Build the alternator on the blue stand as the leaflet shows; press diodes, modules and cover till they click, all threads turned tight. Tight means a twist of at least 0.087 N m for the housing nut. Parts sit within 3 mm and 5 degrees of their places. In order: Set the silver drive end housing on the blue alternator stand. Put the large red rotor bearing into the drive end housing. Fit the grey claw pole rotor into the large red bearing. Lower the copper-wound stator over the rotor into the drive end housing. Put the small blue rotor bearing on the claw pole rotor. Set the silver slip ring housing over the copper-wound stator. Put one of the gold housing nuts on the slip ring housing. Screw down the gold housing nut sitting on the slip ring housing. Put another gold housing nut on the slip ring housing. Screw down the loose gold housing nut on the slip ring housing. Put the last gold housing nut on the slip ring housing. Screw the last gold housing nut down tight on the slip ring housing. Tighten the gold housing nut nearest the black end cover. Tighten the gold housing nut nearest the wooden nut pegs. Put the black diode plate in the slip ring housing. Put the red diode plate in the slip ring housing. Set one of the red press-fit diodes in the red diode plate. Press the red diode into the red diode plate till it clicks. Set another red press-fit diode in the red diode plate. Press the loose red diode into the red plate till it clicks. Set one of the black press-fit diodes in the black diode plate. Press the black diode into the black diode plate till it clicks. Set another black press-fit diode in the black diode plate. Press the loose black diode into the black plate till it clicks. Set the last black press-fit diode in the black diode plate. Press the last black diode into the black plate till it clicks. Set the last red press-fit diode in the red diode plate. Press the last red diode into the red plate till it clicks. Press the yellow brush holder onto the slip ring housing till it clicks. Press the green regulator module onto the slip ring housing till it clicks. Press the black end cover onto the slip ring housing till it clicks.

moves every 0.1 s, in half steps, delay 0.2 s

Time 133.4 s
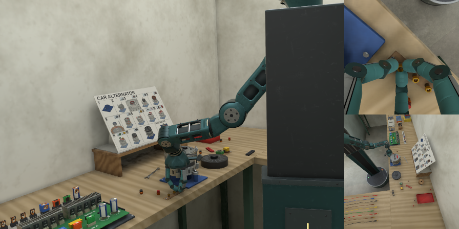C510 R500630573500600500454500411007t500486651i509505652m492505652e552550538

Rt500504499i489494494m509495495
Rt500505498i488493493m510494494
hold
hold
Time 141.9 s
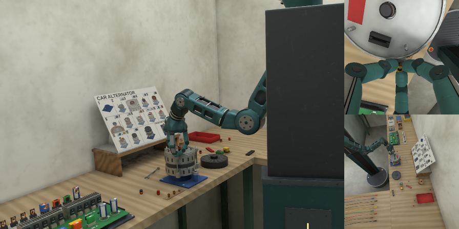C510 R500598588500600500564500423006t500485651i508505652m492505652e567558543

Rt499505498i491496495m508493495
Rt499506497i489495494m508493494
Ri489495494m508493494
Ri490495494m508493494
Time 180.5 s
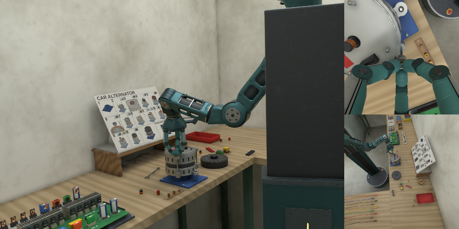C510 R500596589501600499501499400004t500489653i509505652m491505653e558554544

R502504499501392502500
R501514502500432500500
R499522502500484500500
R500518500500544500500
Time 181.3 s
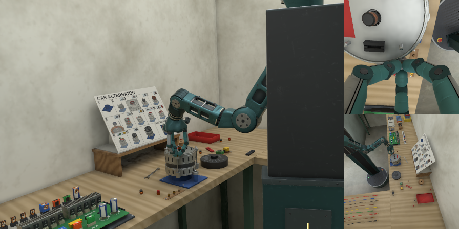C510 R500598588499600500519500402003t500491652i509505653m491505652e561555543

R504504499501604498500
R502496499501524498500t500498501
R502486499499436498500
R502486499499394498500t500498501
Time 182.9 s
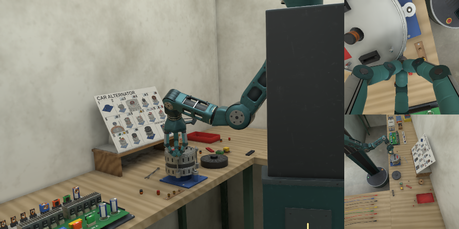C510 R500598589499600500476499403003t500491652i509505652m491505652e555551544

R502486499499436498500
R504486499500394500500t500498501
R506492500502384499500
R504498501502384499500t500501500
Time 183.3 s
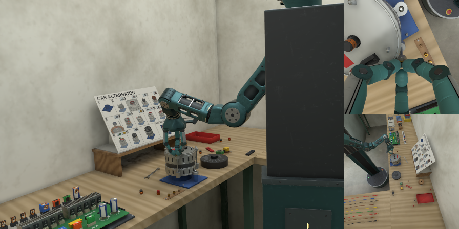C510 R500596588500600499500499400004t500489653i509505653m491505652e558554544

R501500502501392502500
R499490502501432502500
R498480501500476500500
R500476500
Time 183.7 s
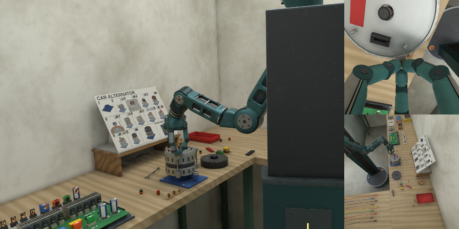C510 R500595589500600500567500425003t500490653i509505653m491505652e566558544

R501480498
R502488499
hold
hold
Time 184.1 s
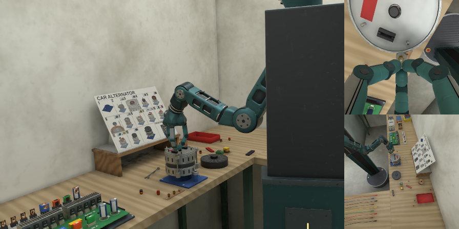C510 R500591589500600500568500427003t500490653i509505653m491505652e565557544

R500500500
hold
hold
R498498499
hold
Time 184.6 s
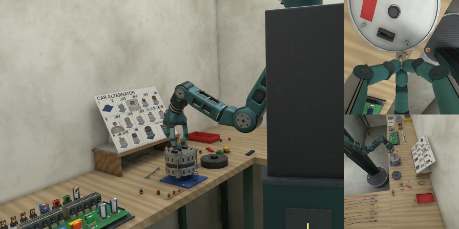C510 R500591589501600500568499426003t500490653i509505653m491505652e565557544

R498500501
hold
hold
hold
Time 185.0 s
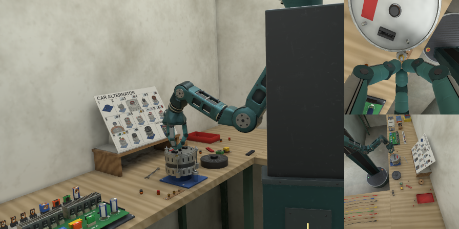C510 R500590589501600500568499426003t500490653i509505653m491505652e564557544

R499488490500510500500t500495500i505503500m496503500
R496482478500526500500t500490500i508505500m492505500
R491504461500546500500
R487536445500562500500
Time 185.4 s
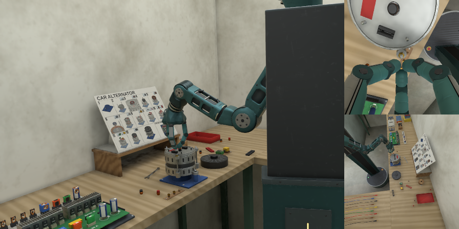C510 R499588586500600500561500421010t500486653i512507652m489507652e563557543

R485566438502572499500
R486582440502572499500
R488590447500564500500
R490590457501552502500
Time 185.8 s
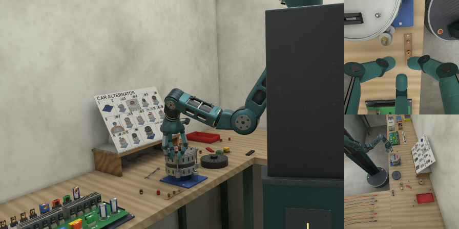C510 R497601574501600500515500401022t500480653i516510653m483510652e560557536

R495574472501534502500
R496550486500516500500
R498524494498506501500
R499508498
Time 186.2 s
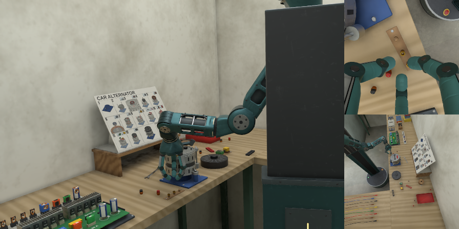C510 R495617567501600500488500401022t500480653i517510653m483510652e557555534

hold
hold
R500520500500508500500
R500540500500514500500
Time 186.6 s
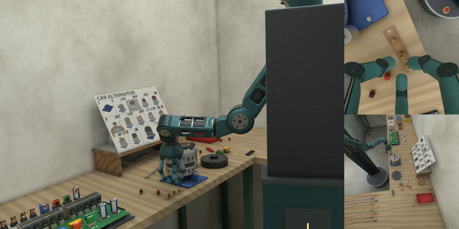C510 R495618567500600500487500401022t500480653i517510653m483510652e557555534

R500542500500512500500
R498534501
R500530500
R500526500
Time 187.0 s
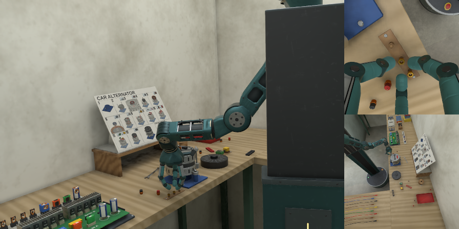C510 R495626567500600500480500402022t500480653i517510653m483510652e554553534

R500516500
hold
hold
hold
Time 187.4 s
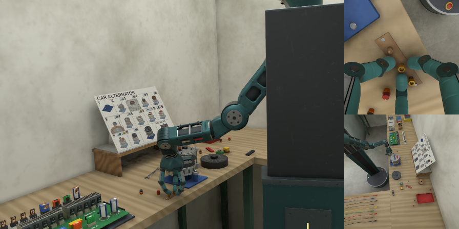C510 R495630567500600500480500402022t500480653i517510653m483510652e552552535

Rt500504500i497499500m502499500
Rt500506500i496497500m504497500
hold
Rt500506500i495497500m505497500
Rt500506500i495497500m505497500
Rt500506500i495497500m505497500
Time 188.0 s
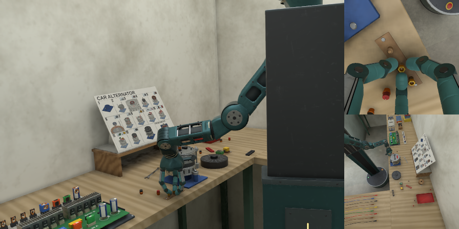C510 R495630567500600500480500402013t500486653i513508653m487508653e552552535

R500500500500502500500t500501500i497498500m503499500
Rt500504497i495497497m505497497
Rt500507495i491495494m509495494
R500500500t500510494i488493492m511493492
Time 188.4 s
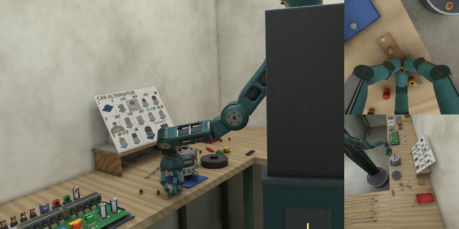C510 R495630567500600500479500402007t500489654i511506654m489506654e552552535

hold
Rt500509496i489494494m510494494
hold
hold
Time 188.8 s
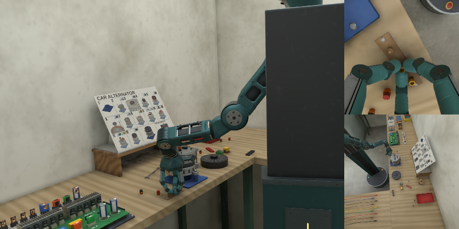C510 R495630567500600500479500402005t500490652i510505652m490506652e552552535

R500496500
R500492500
R500490500
R502486499
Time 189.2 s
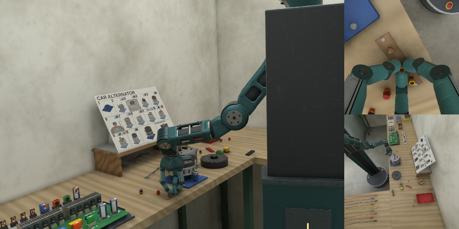C510 R495629567500600500479500402005t500490652i510506652m490506652e553552535

R502478499
R501466502
R504446505500502500500
R507428511500504500500
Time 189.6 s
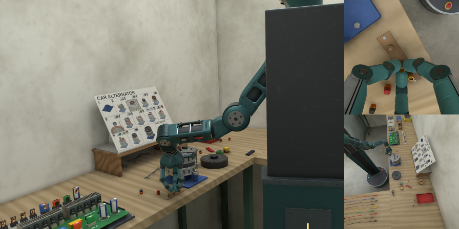C510 R495625567500600500479500402005t500490652i510506652m490506652e554553534

R515414523500510500500
R521406538500516500500
R531412554499522498500
R539424568499528498500
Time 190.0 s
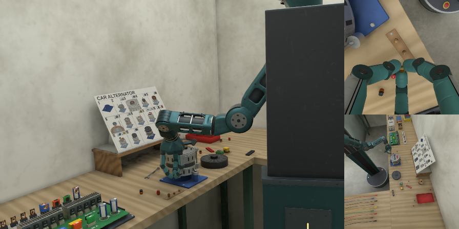C510 R497609571499600500474500404005t500490652i510506652m490506652e556554536

R545442581500534500500
R549456588500536500500
R554468593501538498500
R554480593501540498500
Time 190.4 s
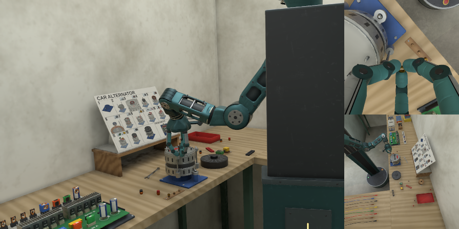C510 R506594587499600500453499412005t500490652i510506652m490506652e556552545

R551492590500538500500
R547498581500534500500
R535502559502526499500
R521502538502516499500
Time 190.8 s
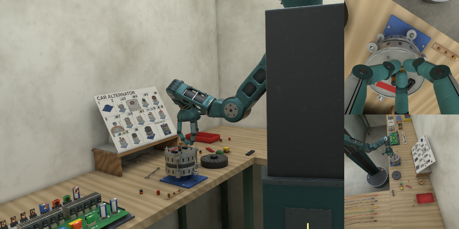C510 R518590606500600500430499429005t500490652i510506652m490506652e557547557

R511502518i489493493m509494495
R504500505500502500500
hold
hold
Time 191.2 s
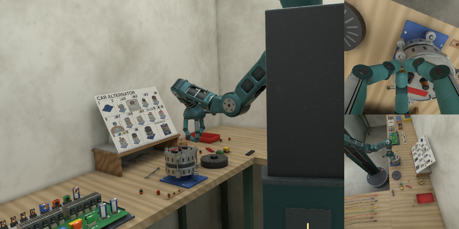C510 R522590614500600500423500436005t500490652i510505652m490506652e557546561

R500512500
R500524500
R500528500
R500524500
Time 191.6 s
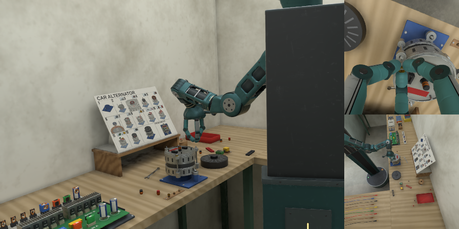C510 R522592614500600500423500437005t500490652i509505652m490506652e558546560

hold
R500504500
hold
R502500499
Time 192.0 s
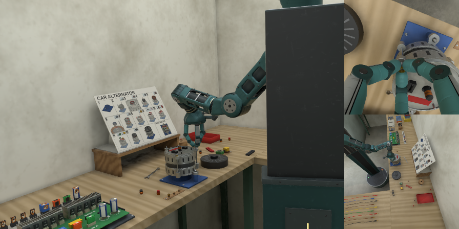C510 R522596614500600500423500437005t500490652i509505652m490506652e558546560

Ri490493493m509493494
hold
R500504500i490493493m509493494
R501506502i490493494m509493494
R501506502i490493494m509493494
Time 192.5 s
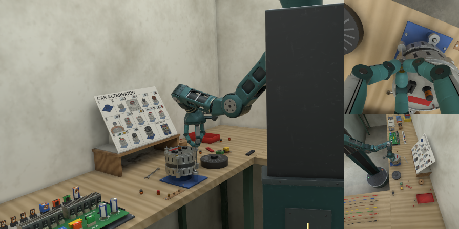C510 R522597614500600500423500437005t500490652i509505652m490506652e558546560

Ri490493494m509493494
R498502501i490493494m509493495
Ri490493494m509493495
R499500498t500509495i490493494m509493495
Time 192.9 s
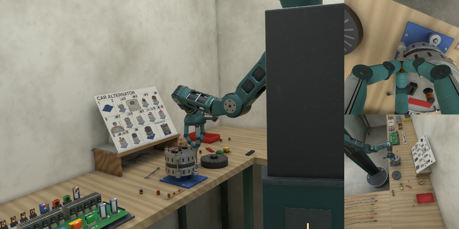C510 R522598614500600500423500437005t500490652i509505652m490506652e558546560

Ri490493494m509493495
R500502500i490493494m509493495
Ri490493494m509493495
Ri490493494m509493495
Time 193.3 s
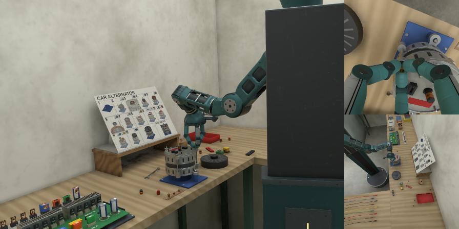C510 R522597614500600500423500437005t500490652i510506652m490506652e558546560

R500504500i490493494m509493495
Ri490493494m509493495
Ri490493494m509493495
R500502500499500498500i490493494m508493495
Ri490492494m508493495
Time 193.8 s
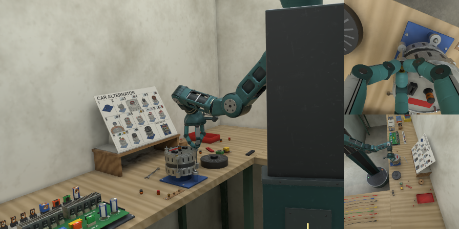C510 R522598614500600500423500437005t500490652i510506652m490506652e558546560

Ri490492494m509493495
Ri490492494m509493495
Rt500507497i492494495m506495496
Rt500502499i497498499m502498499
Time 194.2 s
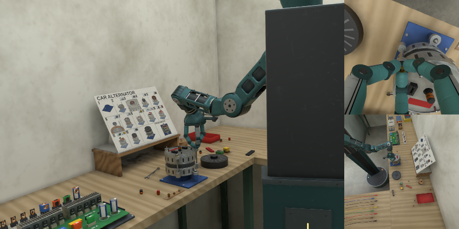C510 R522598614500600500423500437005t500490652i510506652m490506652e558546560

Rt500499500i501500500m499500500
Rt500499500i501501500m499501500
Rt500498499i502501499m498501500
Rt500498499m497502500
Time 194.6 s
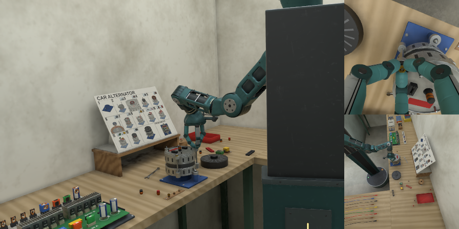C510 R522598614500600500423500437008t500488653i511506653m490506652e558546560

Rt500497500i503501500m496502501
R499502498t500498500i502501500m495503501
R499500498
R498492501m495503502
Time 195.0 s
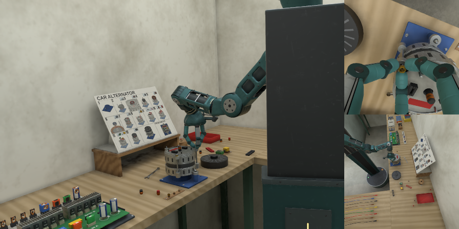C510 R522598614500600500423500437012t500485652i513508652m489506651e558546560

R498484501m495503502
R498480501t500499500
R500482500m501500500
R502488499
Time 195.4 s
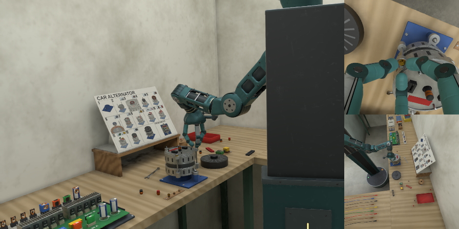C510 R522595614500600500423500437016t500485652i514508652m484509652e558546560

hold
hold
hold
R500500500501484502500
R500500500499464504500
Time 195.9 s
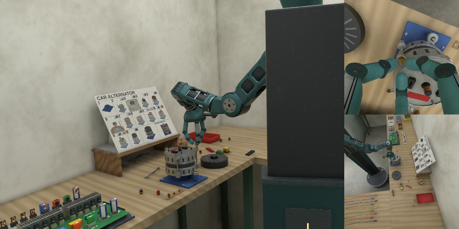C510 R522594614500600500423500437016t500484652i514508652m486508652e558546560

R502500501498448507500
R504498501498438507500
R504498499498434509500
R502498499496434509500
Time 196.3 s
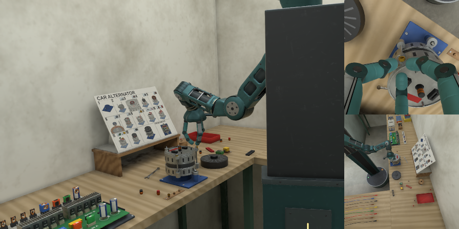C510 R522594614497600498445497417016t500484652i514508652m486508652e563551557

R502500501496434507500
R502500501498434509500
R502498499498434509500
R502498499498434509500
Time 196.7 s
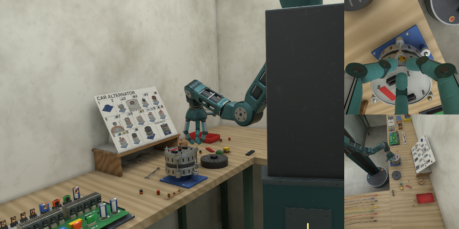C510 R522593614493600493492493401016t500484652i514508652m486508652e570555556

R502498501498440507500
R502500501497450505500
R500506500499470504500
R500512500
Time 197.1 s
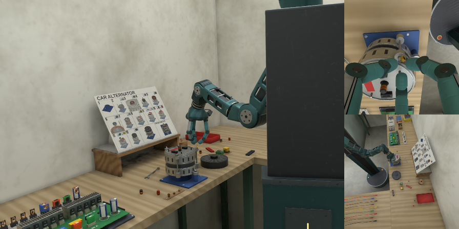C510 R522593614492599488538492408016t500484652i514508652m486508652e574556557

R501510498498498501500
R502504499
hold
hold
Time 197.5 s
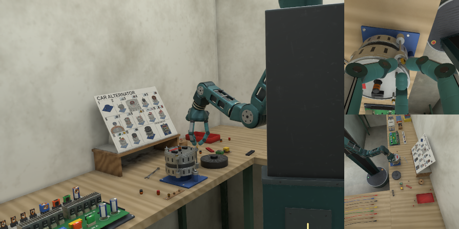C510 R522595614492599487546492412016t500484652i514508652m486508652e575557557

R498506501
R498512501
R499516498
R501514498
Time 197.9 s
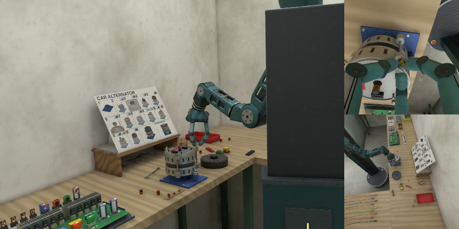C510 R522596614492599487546492412016t500484652i514508652m486508652e575557557

R500508500
hold
hold
Rt500504500i497498500m503498500
